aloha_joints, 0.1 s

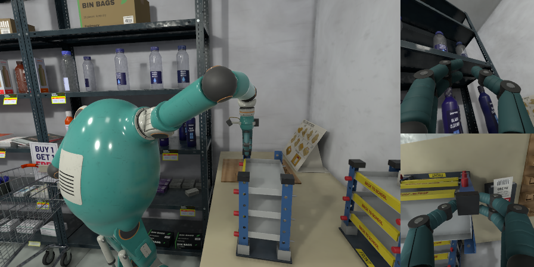R joints 75 125 -67 123 112 -79 -7, 283 -468 272, 4 1 -100, 91 40 4, 29, tips 0 -22 145, 12 24 146, -12 24 146. L joints -19 29 -9 128 17 54 71, 286 249 319, 50 -25 83, -5 -96 -26, 13, tips 0 15 145, 12 -15 146, -12 -15 146. Torso joints 478. Base. Camera -527 -853 539, 77 60 -21, 60 -80 -3
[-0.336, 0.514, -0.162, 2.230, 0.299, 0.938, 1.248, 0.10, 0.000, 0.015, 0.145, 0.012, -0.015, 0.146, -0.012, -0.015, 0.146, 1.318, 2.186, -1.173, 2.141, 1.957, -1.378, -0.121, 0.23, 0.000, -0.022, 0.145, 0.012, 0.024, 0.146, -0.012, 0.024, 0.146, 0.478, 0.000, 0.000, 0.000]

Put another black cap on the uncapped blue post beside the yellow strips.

[-0.335, 0.515, -0.158, 2.238, 0.300, 0.937, 1.247, 0.10, 0.000, 0.015, 0.145, 0.012, -0.015, 0.146, -0.012, -0.015, 0.146, 1.362, 2.187, -1.201, 2.146, 1.953, -1.396, -0.117, 0.23, 0.000, -0.024, 0.145, 0.012, 0.025, 0.146, -0.012, 0.025, 0.146, 0.477, 0.000, 0.000, 0.000]
